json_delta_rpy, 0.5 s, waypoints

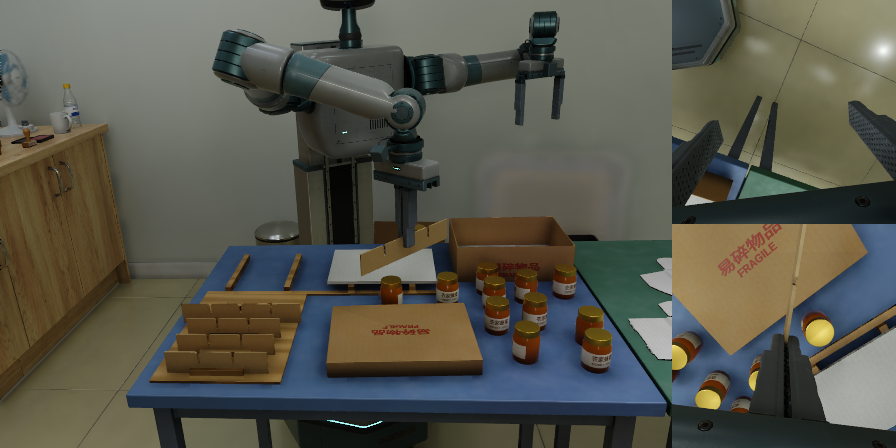R 671 -194 170, 0 0 -100, -96 -28 0, 2. L 292 486 278, 0 0 -100, -2 100 0, 128. Base. Camera 1588 -747 603, -86 38 -35, 42 91 -5

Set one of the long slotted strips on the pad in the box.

{"right": {"position": {"x": -23.7, "y": 102.8, "z": -7.0}, "rotation": {"roll": 0.0, "pitch": 0.3, "yaw": 37.3}, "grip": 0.00}, "left": {"position": {"x": 0.1, "y": -0.2, "z": 0.1}}, "base": {"forward": 0.0, "left": 0.1, "turn_left": 0.0}}
